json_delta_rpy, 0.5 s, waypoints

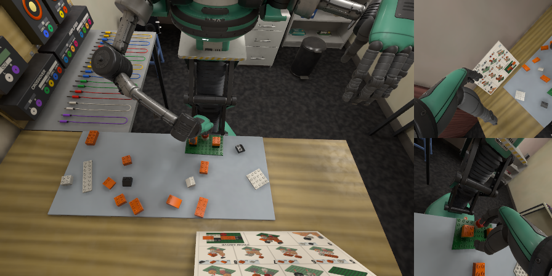R 365 -48 96, 1 0 -100, -90 43 -1, 42, tips 15 18 124, 24 75 125, 6 76 126, -10 40 66, -21 39 59. L 458 261 486, 0 0 -100, -97 25 0, 96, tips 15 12 123, 21 -106 124, 4 -106 125, -13 -107 122, -28 -104 102. Base. Camera 773 -18 739, -53 1 -85, -3 100 3

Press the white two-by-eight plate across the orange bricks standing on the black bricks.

{"right": {"position": {"x": 18.4, "y": -45.6, "z": 5.2}, "rotation": {"roll": 0.4, "pitch": -0.1, "yaw": -35.0}, "thumb": {"thumb_x": 0.2, "thumb_y": -0.1, "thumb_z": 0.0}, "index": {"index_x": 0.1, "index_y": 0.1, "index_z": -0.1}, "middle": {"middle_x": 0.2, "middle_y": -0.4, "middle_z": 0.1}, "ring": {"ring_x": 0.0, "ring_y": 0.0, "ring_z": -0.1}, "little": {"little_x": 0.4, "little_y": 0.1, "little_z": 0.0}}, "left": {"position": {"x": -0.2, "y": 0.0, "z": -0.1}}}
